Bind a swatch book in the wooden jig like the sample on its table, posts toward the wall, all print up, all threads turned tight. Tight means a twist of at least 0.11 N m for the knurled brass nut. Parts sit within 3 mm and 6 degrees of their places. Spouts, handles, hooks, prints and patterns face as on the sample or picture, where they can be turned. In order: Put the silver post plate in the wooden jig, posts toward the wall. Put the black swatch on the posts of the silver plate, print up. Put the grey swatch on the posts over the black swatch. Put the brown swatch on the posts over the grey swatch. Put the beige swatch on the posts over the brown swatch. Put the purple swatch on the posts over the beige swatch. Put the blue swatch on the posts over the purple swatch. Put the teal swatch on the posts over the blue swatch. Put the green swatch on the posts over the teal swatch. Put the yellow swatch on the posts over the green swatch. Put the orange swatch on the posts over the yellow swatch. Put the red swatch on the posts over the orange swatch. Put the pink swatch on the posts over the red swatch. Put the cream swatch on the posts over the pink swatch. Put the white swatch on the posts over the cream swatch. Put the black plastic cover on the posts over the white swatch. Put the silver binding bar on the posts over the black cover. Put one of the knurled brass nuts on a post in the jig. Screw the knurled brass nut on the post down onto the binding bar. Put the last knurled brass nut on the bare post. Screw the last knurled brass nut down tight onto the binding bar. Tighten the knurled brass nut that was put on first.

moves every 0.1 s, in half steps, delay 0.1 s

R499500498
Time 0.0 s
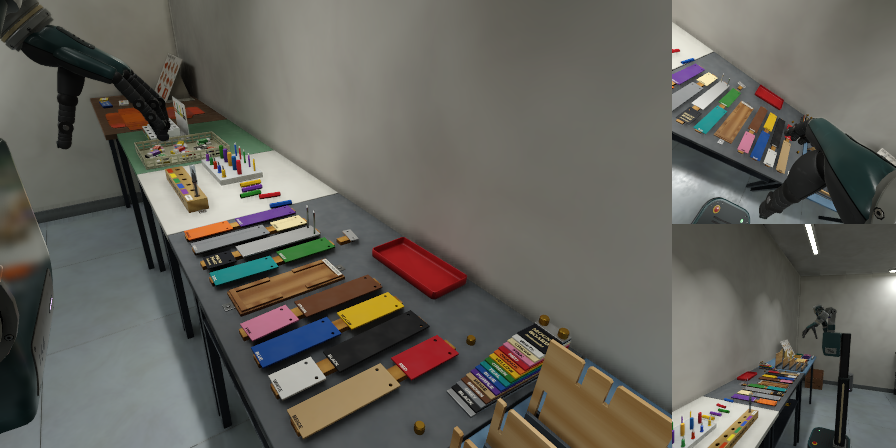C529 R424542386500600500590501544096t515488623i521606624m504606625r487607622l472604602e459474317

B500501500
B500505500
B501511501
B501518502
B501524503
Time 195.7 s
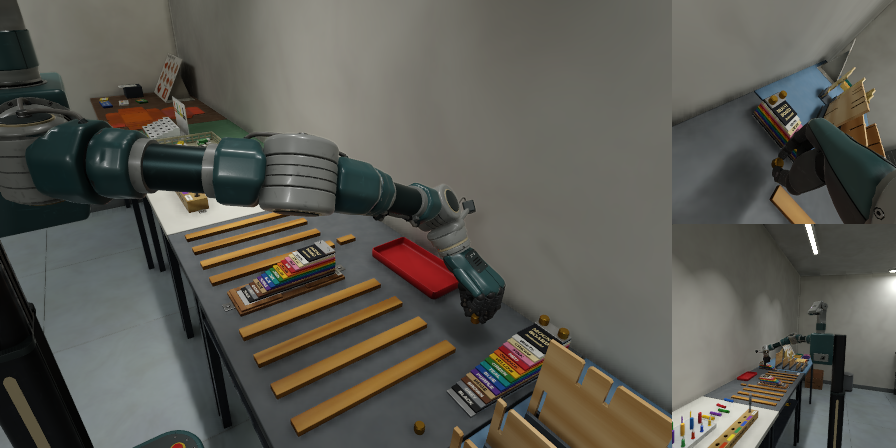C529 R566630401501600498572498430004t515533624i516560625m507545563r490542556l478542551e487548370

R423460553500508500500e498460501
R409484562501510502500
R406496565501512502500
R406500565501514502500
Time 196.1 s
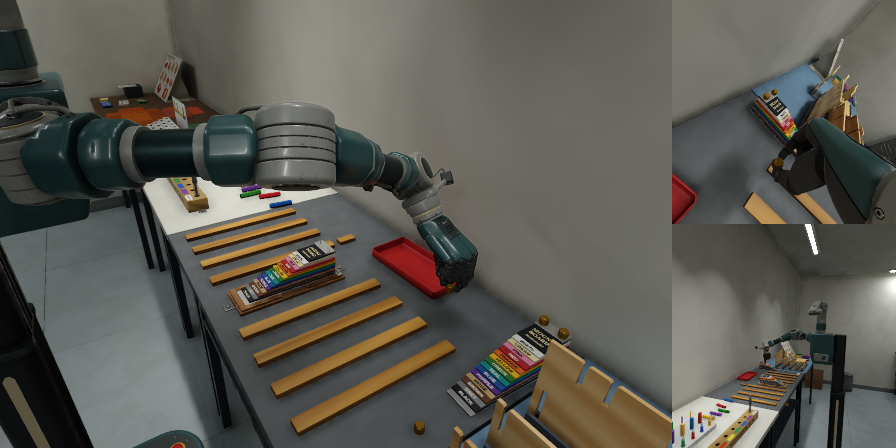C529 R552620410501600499568498427004t515533624i516560625m507545563r490542556l478542551e486540369

R404500566500514500500
R404500566498512501500
R403500564499512503500
R405500563501512502500
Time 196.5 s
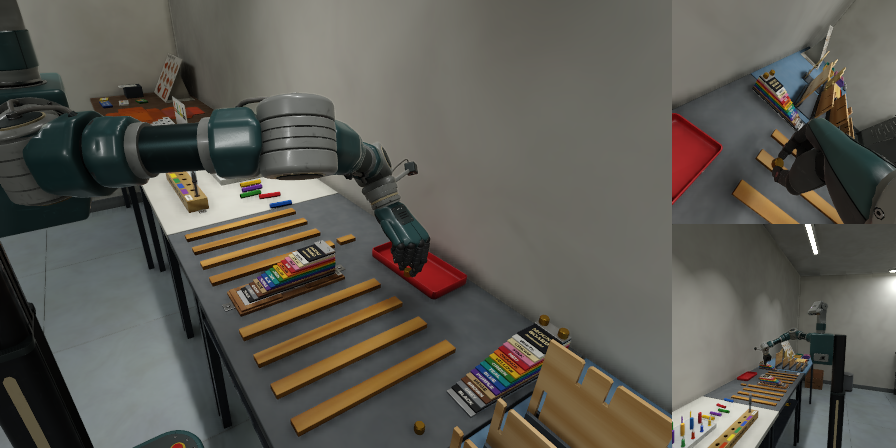C529 R534620423501600498561498421004t515533624i516560625m507545563r490542556l478542551e487538374

R405500563501512502500
R408500563500510500500
R408500563500510500500
R409502562
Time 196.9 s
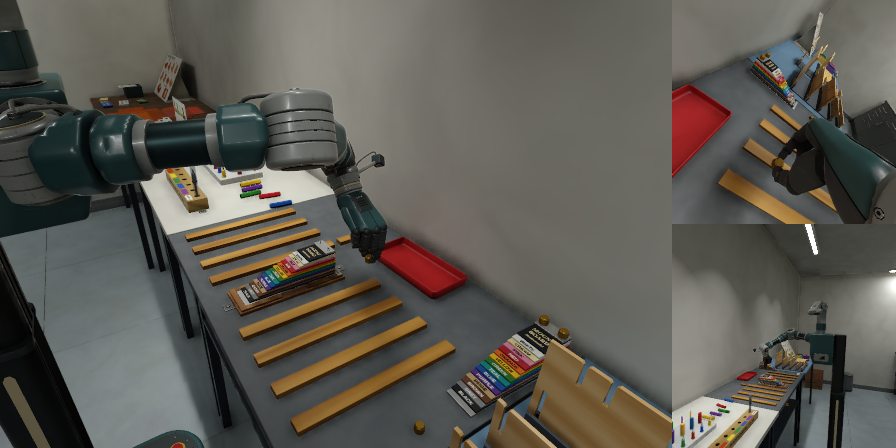C529 R515620436501600499554498416004t515533624i516560625m507545563r490542556l478542551e486539384

R410502560499504503500
R417502555e489506560
R427504549e488502554
R448508534e491508537
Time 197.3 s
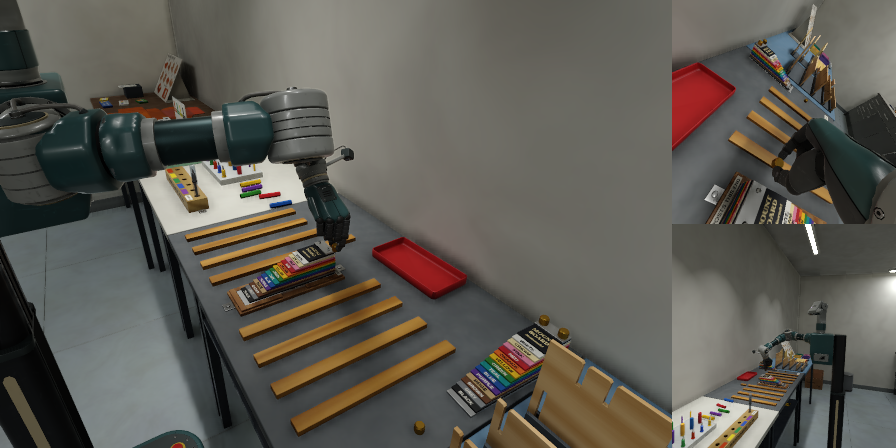C529 R499621446500600498551498414004t515533624i516560625m507545563r490542556l478542551e485540395

R470512520e494510521
Re498510508
R496502501
hold
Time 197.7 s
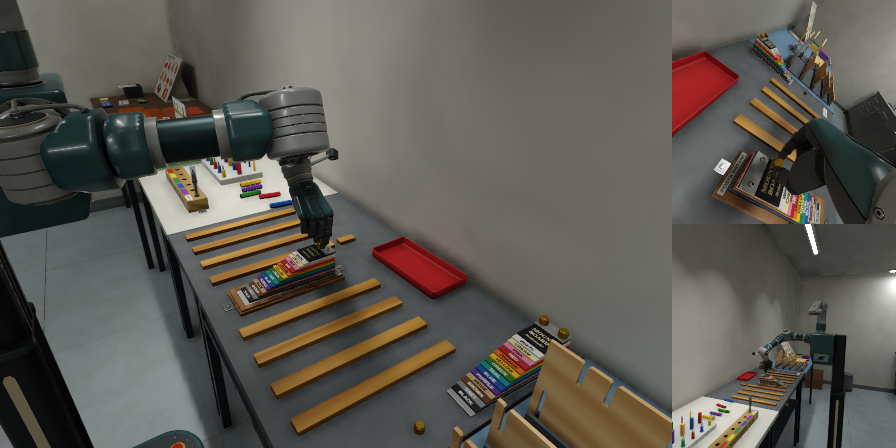C529 R490623453500600498551498414004t515533624i516560625m507545563r490542556l478542551e483542401

hold
hold
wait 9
R506502506
R517504511
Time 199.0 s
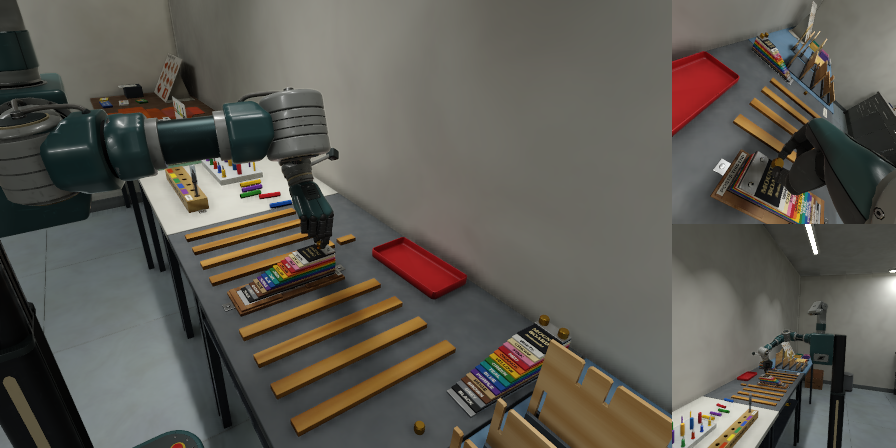C529 R490623453500600498551498414004t515533624i516560625m507545563r490542556l478542551e484542401

R520506513
R517508511
R509508506
R501506502
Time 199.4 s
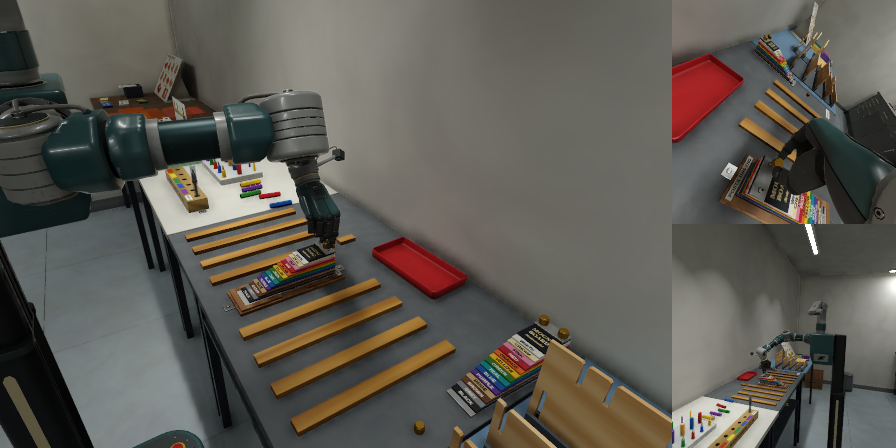C529 R494624455500600498551498414004t515533624i516560625m507545563r490542556l478542551e483543403

R497506499
R497506499
hold
Rt499508498i501492497r500501500
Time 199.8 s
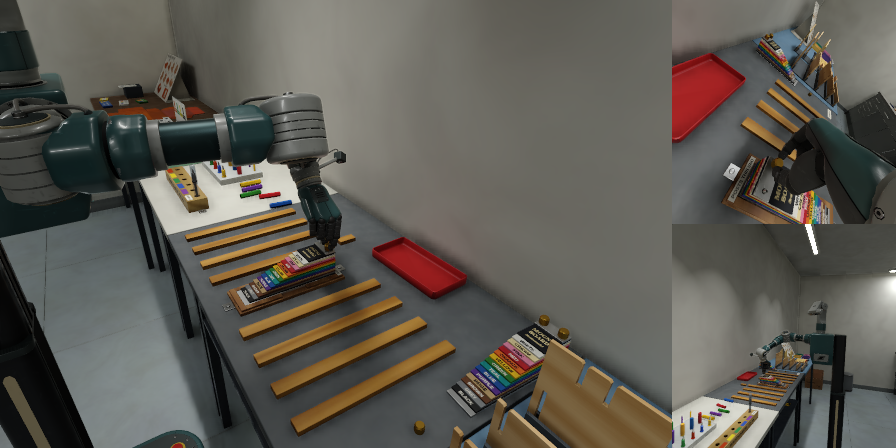C529 R495625455500600498551499414004t516533624i516560625m507545563r490542556l478542551e483544403

hold
hold
hold
hold
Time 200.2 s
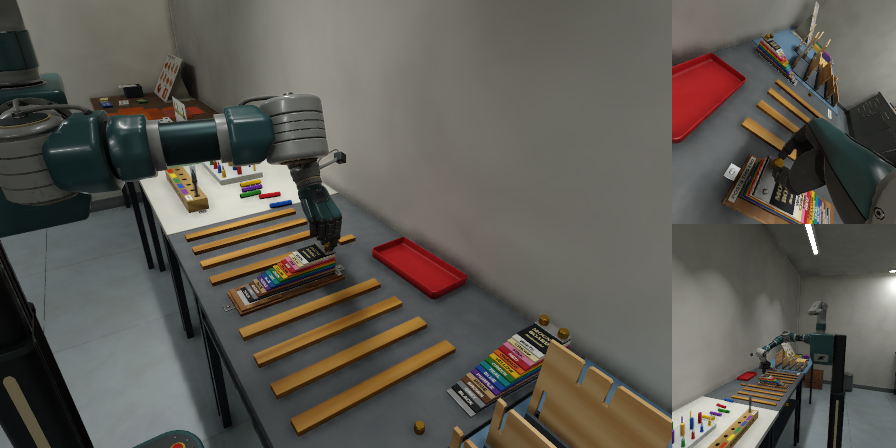C529 R495626455500600498551499414004t515532624i516559625m507545563r490543556l478542551e483544403

Rt501506499i501495499m500500501
Rt500498500i500502500m500500502r500500502l500500501
Rt499495500i500505500m500500503r500499502l500499502
Rt496496500i503504500r500499503
Rt492499500i508500500m500500502l501499502
Rt489504500i511496500m500500502r500500502
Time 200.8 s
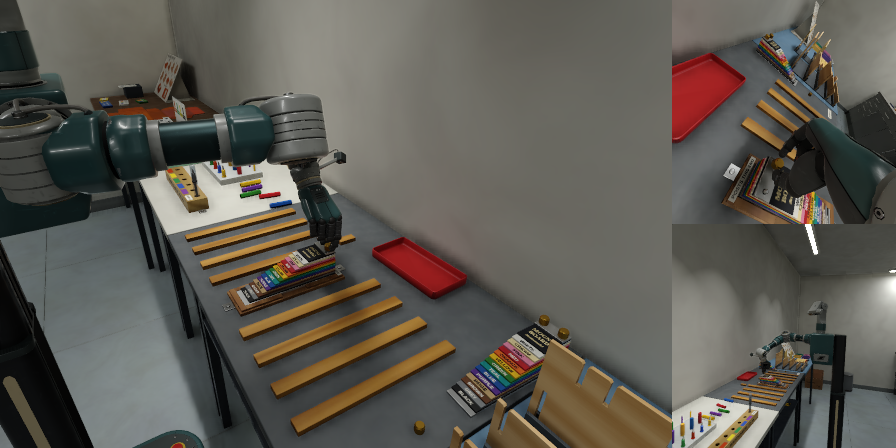C529 R495626455500600498551499414011t512528624i518563625m507545566r490542559l478541553e483544403

Rt490507500i510494500l501500502
Rt495507500i504494500m500500502r500500501
Rt502508500i499493499r500500501
Rt506508499i495492498
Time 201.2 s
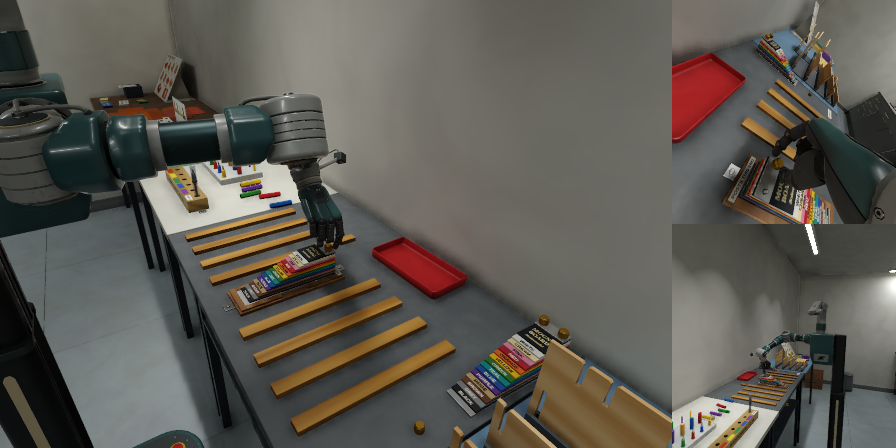C529 R495626455500600498551498414001t502535624i528557625m507545568r490542560l479541555e483544403

Rt507505499r500500501
hold
Rt506503499i497496498m500500501l500500501
Rt507503499i496496498
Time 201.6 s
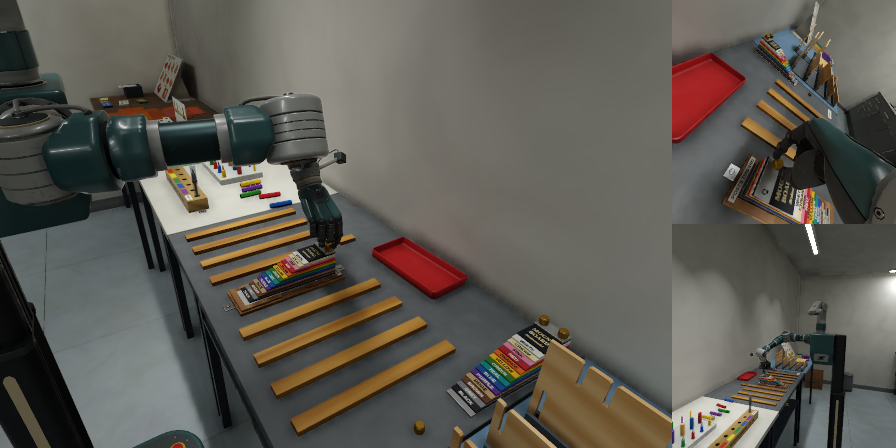C529 R495626455500600498551498414000t505537624i525555625m507545569r490542561l479541555e483544403

Rt508503499i496496498
Rt508503499i495496498
Rt509504499i495495498
Ri495495498
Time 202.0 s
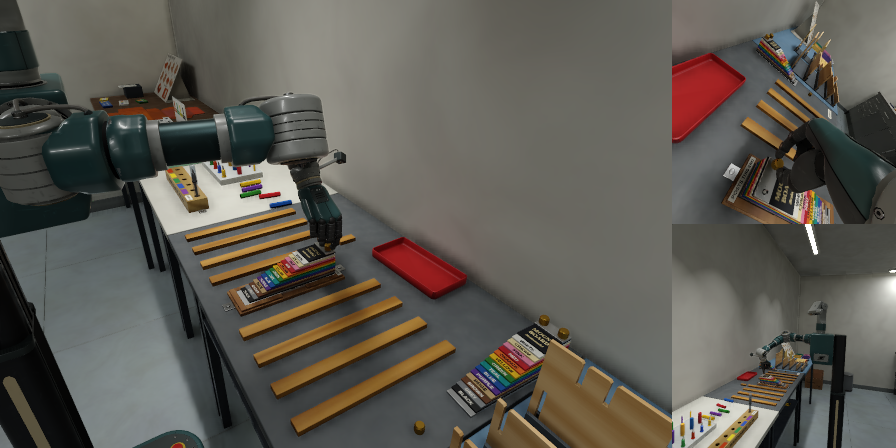C529 R495626455500600498551498414003t509534624i520558625m507545569r490542561l478541556e483544403

Rt507507498
Rt504500500i499500500r500500501
Rt503498500i500503500
Rt502496500i500505500
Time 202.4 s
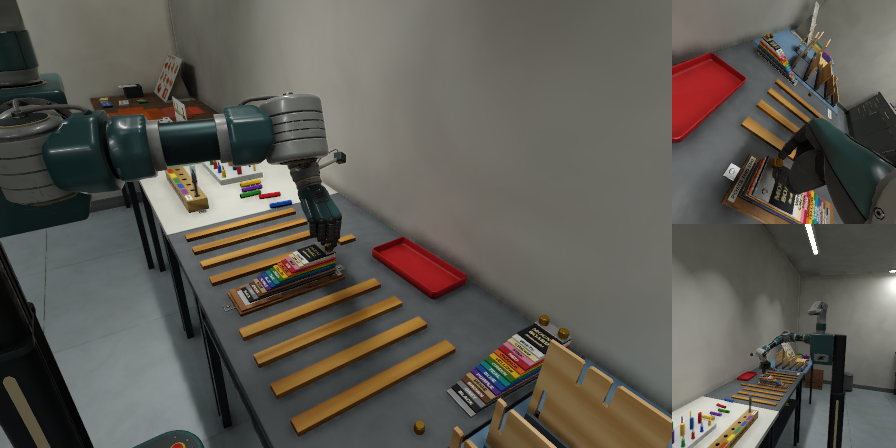C529 R495626455500600498552499414006t514531625i516560625m507545569r490542562l478541556e483544403

Rt499497499
Rt494499499i505501499
Rt489503500i510497500
Rt488506500i512494500
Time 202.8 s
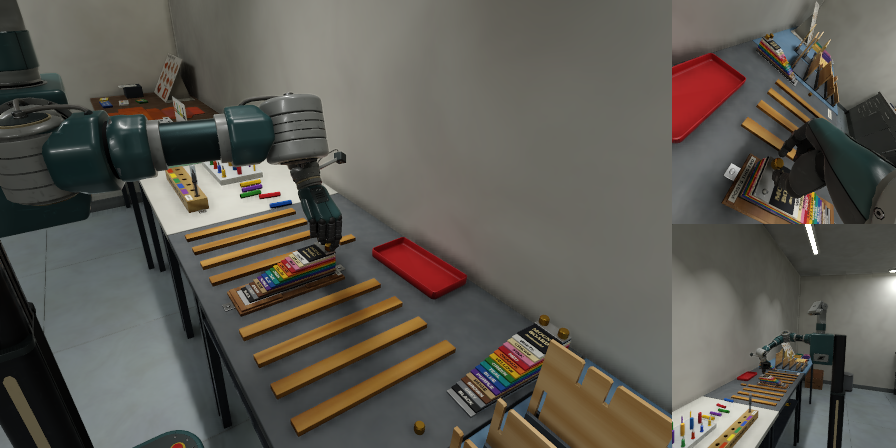C529 R495626455500600498551499414010t512529624i519563625m507545570r490542562l478541556e483544403

Rt492507500i508494500
Rt498507500i501493499
Rt504508499i496492498
Rt507508499i495492498
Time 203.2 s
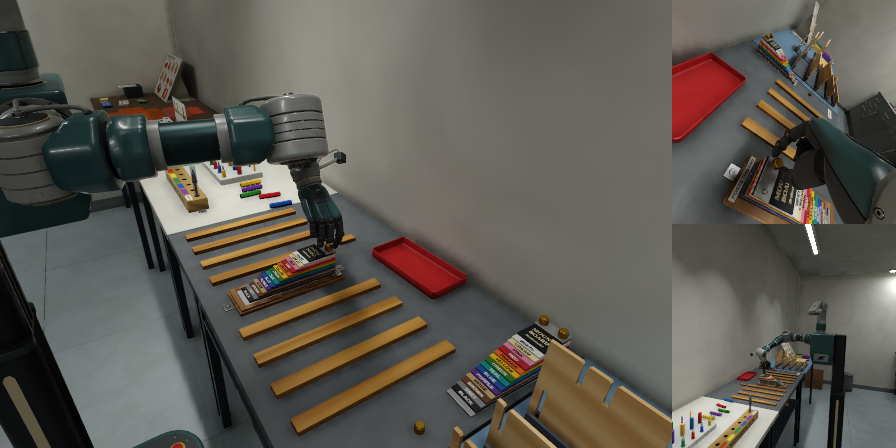C529 R495626455500600498551498414000t503536624i528556625m507545570r490542562l478541556e483544403

Rt506504500i496495499
Rt506503500i497496499
Rt507502499i497496498
Rt508503499i496496498
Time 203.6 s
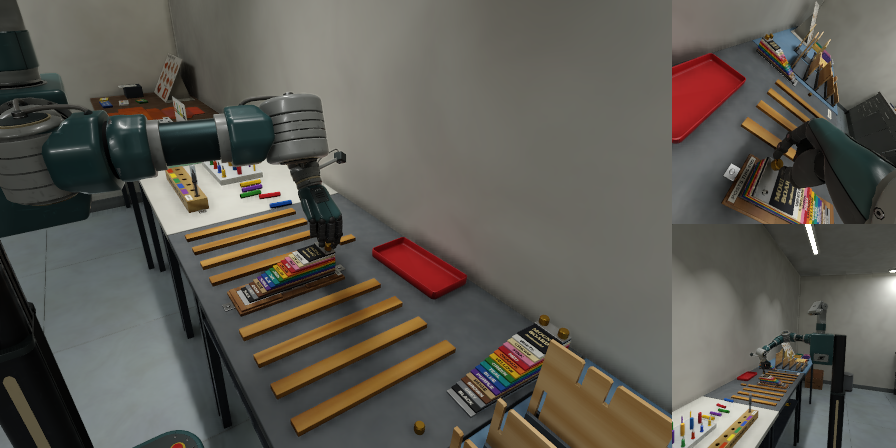C529 R495625455500600498551498414000t505537624i524555625m507545570r490542562l478541556e483544403

Rt508503499i495496498
Rt509504499i495496498
Rt509505498i496495498
Rt508506498i497495498
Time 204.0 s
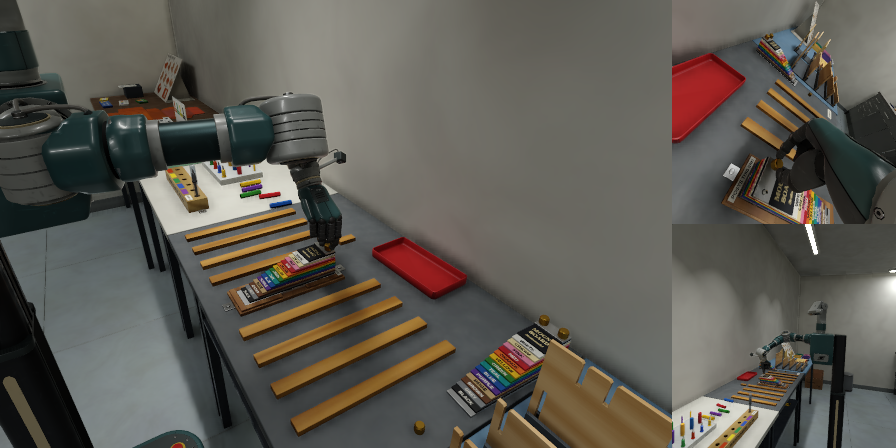C529 R495625455500600498551498414003t509533625i520558625m507545570r490542562l478541556e483544403

Rt507507498
Rt503499500i499502500
Rt502496500i499505500
Rt501496500
